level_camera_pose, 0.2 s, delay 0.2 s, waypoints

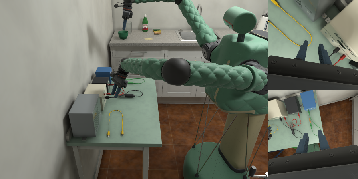R -80 363 1558, -20 98 1, 4 0 100, 28. L -138 692 1136, -38 89 -24, -55 0 84, 31. Camera 816, -1 50 87, 100 2 0
R480591640480598501504500600028 L466673534462589476445500584031

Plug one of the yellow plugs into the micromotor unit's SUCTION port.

L473676509479590462412500547031
